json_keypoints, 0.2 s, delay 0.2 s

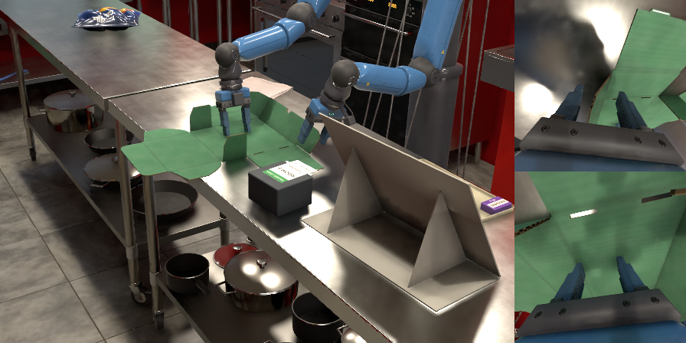R 649 -37 988, 2 26 -97, -100 7 0, 59. L 520 174 1009, 20 -33 -92, 97 -7 24, 61. Base. Camera 1586 1642 1801, -46 -77 -44, -86 52 0
{"right": {"points": [646.1, -67.4, 1103.8, 688.0, -39.5, 988.0, 609.6, -33.6, 987.8]}, "left": {"points": [495.4, 214.3, 1119.3, 559.0, 171.4, 1018.5, 480.6, 177.4, 999.0]}, "base": [0.0, 0.0, 0.000]}

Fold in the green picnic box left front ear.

{"right": {"points": [645.1, -66.4, 1090.5, 686.6, -38.5, 974.6, 608.0, -32.5, 974.7]}, "left": {"points": [498.1, 214.9, 1115.3, 561.5, 172.1, 1014.4, 483.1, 178.1, 995.1]}, "base": [0.1, -0.1, 0.000]}
